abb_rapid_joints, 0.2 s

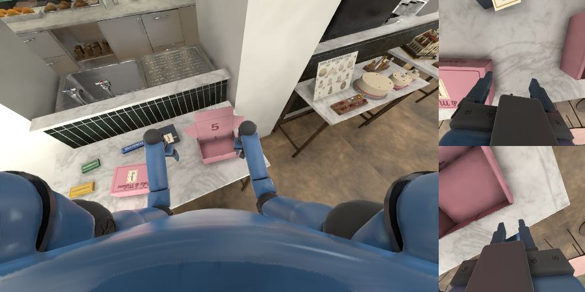R joints -13 10 101 0 -111 13, 478 -122 126, 0 0 -100, 0 -100 0, 30. L joints 10 2 111 0 -111 -10, 439 279 127, 4 1 -100, -1 -100 -1, 81. Torso joints 757. Base. Head 0 60. Camera 95 1 866, 50 0 -87, 0 -100 0
T_ROB_R: MoveAbsJ [-13.2,9.9,101.0,-0.1,-110.7,13.4], vmax, fine, tool0;
T_ROB_R: g_MoveTo 29.9;
T_ROB_L: MoveAbsJ [9.9,2.2,110.9,0.0,-110.9,-10.3], vmax, fine, tool0;
T_ROB_L: g_MoveTo 80.8;
Set_torso [756.7];
Set_base [0.0,0.0,0.0];
Set_head [0.1,60.3];

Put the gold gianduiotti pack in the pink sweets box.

T_ROB_R: MoveAbsJ [-13.1,10.0,100.8,0.0,-110.7,13.3], vmax, fine, tool0;
T_ROB_L: MoveAbsJ [9.8,2.2,110.8,0.0,-110.9,-10.2], vmax, fine, tool0;
Set_base [-5.7,45.0,-4.4];
Set_head [-0.1,60.2];
